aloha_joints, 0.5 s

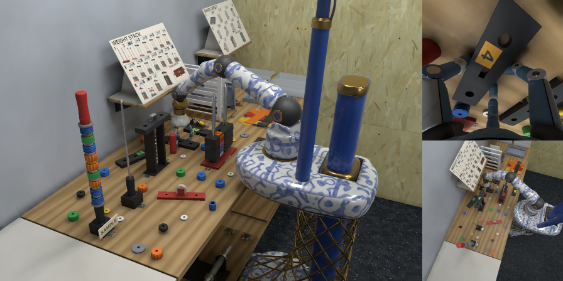R joints 21 66 9 65 -11 49 77, 628 -172 14, 1 0 -100, 4 -100 0, 53, tips 0 -47 146, 18 17 144, -26 17 144. Torso joints 587. Base. Camera -310 1371 955, 40 -79 -46, -90 -45 0
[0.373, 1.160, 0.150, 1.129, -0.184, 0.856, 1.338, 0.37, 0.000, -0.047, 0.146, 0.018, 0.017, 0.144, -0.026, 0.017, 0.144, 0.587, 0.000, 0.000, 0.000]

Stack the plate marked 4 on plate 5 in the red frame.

[0.371, 1.144, 0.148, 1.143, -0.184, 0.857, 1.341, 0.27, 0.000, -0.015, 0.138, 0.014, -0.008, 0.137, -0.023, -0.002, 0.139, 0.587, 0.000, 0.000, 0.000]
